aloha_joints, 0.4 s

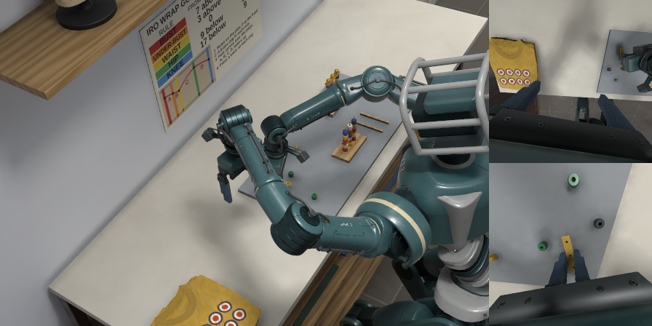R joints 107 -17 -117 54 -58 76 33, 485 129 844, 1 0 -100, -49 87 0, 13. L joints -14 130 34 95 131 -98 26, 390 342 1087, 0 0 -100, 0 -100 0, 110. Torso joints 265. Base. Camera -439 1055 2289, 52 -46 -72, -73 -68 -10
[-0.253, 2.275, 0.597, 1.666, 2.279, -1.718, 0.456, 1.00, 1.866, -0.294, -2.043, 0.936, -1.004, 1.320, 0.580, 0.12, 0.265, 0.000, 0.000, 0.000]

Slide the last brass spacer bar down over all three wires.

[-0.253, 2.274, 0.597, 1.666, 2.279, -1.718, 0.456, 1.00, 1.983, -0.122, -1.965, 1.154, -1.010, 1.367, 0.365, 0.00, 0.265, 0.000, 0.000, 0.000]
